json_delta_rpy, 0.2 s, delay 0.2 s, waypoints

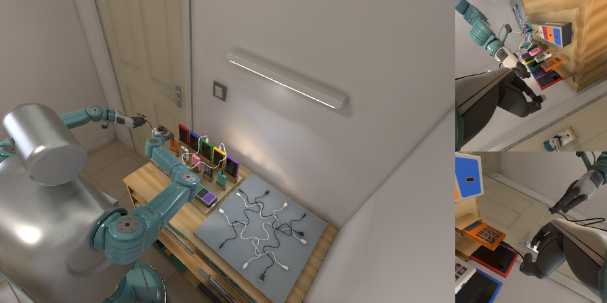R 654 96 992, 92 -18 -35, 19 98 0, 11, tips 18 29 106, 18 66 108, 6 43 74. L 636 259 1012, 92 -18 -34, 19 98 0, 3, tips 16 -34 124, 16 -58 125, 7 -45 63. Base. Camera -79 -552 1843, 65 27 -71, 47 -88 9

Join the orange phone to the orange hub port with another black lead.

{"right": {"position": {"x": -21.8, "y": -22.9, "z": 40.0}, "rotation": {"roll": 1.6, "pitch": 6.7, "yaw": 0.0}, "thumb": {"thumb_x": 0.0, "thumb_y": -0.2, "thumb_z": 0.0}, "index": {"index_x": 0.0, "index_y": 0.1, "index_z": 0.0}, "middle": {"middle_x": 0.0, "middle_y": 0.3, "middle_z": -0.1}}, "left": {"position": {"x": -8.3, "y": -27.0, "z": 40.0}, "rotation": {"roll": 2.5, "pitch": 12.1, "yaw": -0.1}, "grip": 0.00, "thumb": {"thumb_x": 2.4, "thumb_y": -25.7, "thumb_z": -10.0}, "index": {"index_x": 4.2, "index_y": 23.0, "index_z": -10.0}, "middle": {"middle_x": 0.0, "middle_y": 0.0, "middle_z": 0.4}}, "base": {"forward": -0.3, "left": -0.2, "turn_left": 0.0}}
